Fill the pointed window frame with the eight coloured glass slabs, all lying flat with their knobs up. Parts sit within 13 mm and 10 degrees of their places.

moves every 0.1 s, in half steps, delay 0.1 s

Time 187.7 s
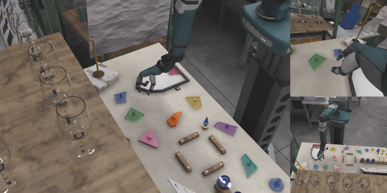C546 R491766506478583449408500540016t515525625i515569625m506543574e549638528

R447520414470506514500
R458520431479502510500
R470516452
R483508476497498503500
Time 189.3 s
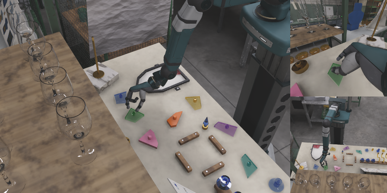C546 R481771489472573438409500541016t515525625i515569625m506543574e549652521

R501538504
R501534504
R502522502t500501500
R500512500t500505499i500497499
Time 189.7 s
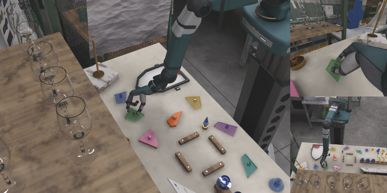C546 R481778490472573438409500542016t515525625i515569625m506543574e549658521

R500506500t500505500i500496500
Rt500505500
Rt499499500
Rt499498500i500496500
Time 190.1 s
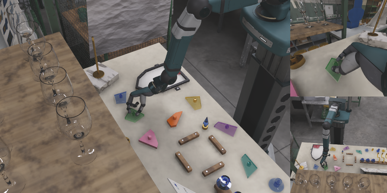C546 R481779490472573438409500542011t516529625i515566625m506543574e549659521

Ri500496500
Ri500496500
Ri500496500
Ri500496500
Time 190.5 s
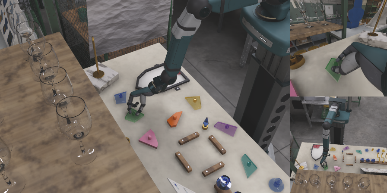C546 R481779490472573438409500542010t516528624i515561625m506543574e549659521

Ri500495500
Ri500495500
Rt500504499i501497499
Rt500508498i501494497m500500497
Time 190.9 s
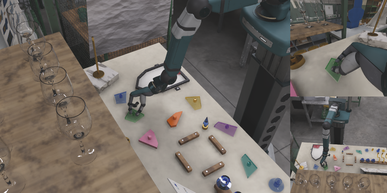C546 R481779490472573438409500542008t516527624i516558626m506543574e549659521

Rt500509498
Rt499504499i500497499m500500497
Rm500500497
Rm500500497
R500498502m500500497
R498496500504498499500
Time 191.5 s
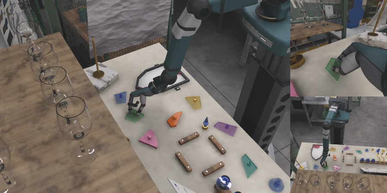C546 R481779490472573438409500542008t516528624i516558625m506544569e549659521

R498496500511492496500
R497494497523484491500
R495494495534476487500t501505499i501495498m500500499
R495492493544464487500t501506499i501494498m500500498
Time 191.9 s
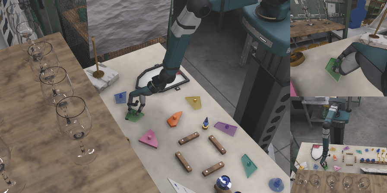C546 R481779490480581445406500535008t515529624i516558625m506544568e549655521

R493492492549454490500t501507499i501493498m500500497
R495494493551448493500t501508498m500500497
R495496493550446497500t500509498i501492497
R498496491547444502500i502491497m500501498
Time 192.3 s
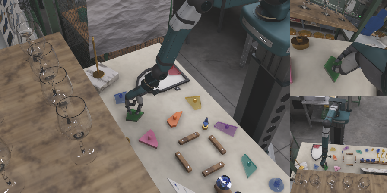C546 R481778489499596473400499502007t516529624i516558625m507544565e550651519

R500496492543442508500t501510498i502490497
R502496490541440511500t500509498i501492497
R504498491540440515500t500505499i500495498
R504500493537442518500t499504499i500495499m500500501
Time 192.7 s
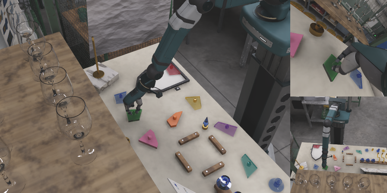C546 R481778489498600504408500461007t516530624i516558625m507545563e551650517

R505502495536444522500t500504499m500499502
R507502495530452523500m500499503
R507500495524462522500
R505502497515474516500
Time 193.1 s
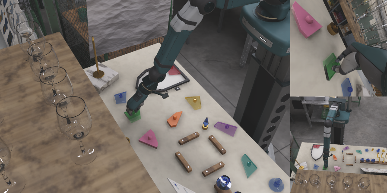C546 R481778489478595523429500430007t516529624i516558626m507544566e551650515

R502504500510484510500t500503499i501496498
R502504500t500501500i500499500
Rt500499500i500501500m500500499
Rt500497500i499503500
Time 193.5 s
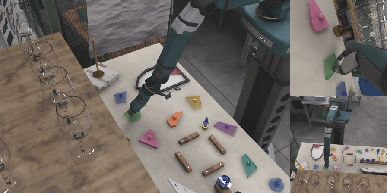C546 R481778488469591526436500423008t516529624i516559626m507544566e552651515

Rt500495500i499505500
Rt500493500i500512499m500500502
Ri500512499
Ri500507500m500498505
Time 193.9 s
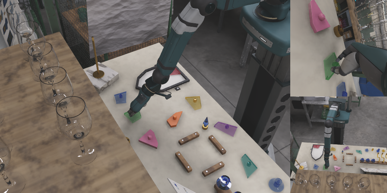C546 R481779488469591526436500423017t516523624i515567625m507544566e552651515

Rt500499500i500501500m500500506
R498498502495508495500i500498500m500500506
R495496503489520487500i500498500
R493494503476536478500t500501500
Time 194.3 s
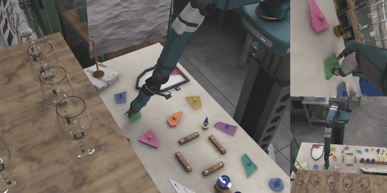C546 R481778488472593525433500426021t516521624i515570625m507543573e551651515

R493496505467552474500t500504500
R492498507459564472500
R496500509454570475500
R498500510453570481500
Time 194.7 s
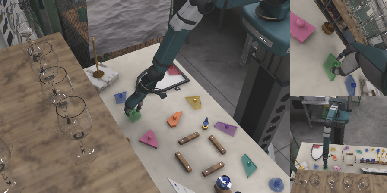C546 R481778489496600506410500457017t516524624i515569625m507543574e550651518

R500500510449570489500
R502502511446568496500
R504504511442566501500
R506506512441560507500
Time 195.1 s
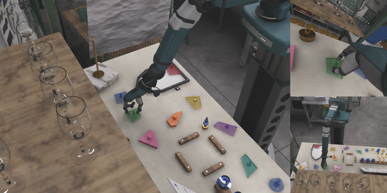C546 R481778489497595470400499505016t516525624i515569625m507543574e550651520

R508506510440554513500
R507506508452538514500
R503504505467524511500
R502502502484512507500
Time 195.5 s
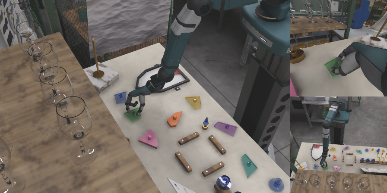C546 R481778490476577442408500538016t516525624i515569625m507543574e549657521

R502502500493504503500
hold
hold
hold
